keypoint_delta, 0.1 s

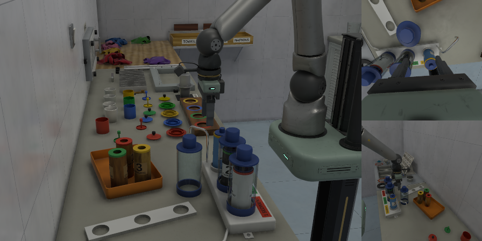R 80 430 1107, 0 100 1, -11 -1 99, 71. Base. Camera 660, 0 37 93, 100 0 0

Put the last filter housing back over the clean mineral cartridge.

R461507471530500509470500491
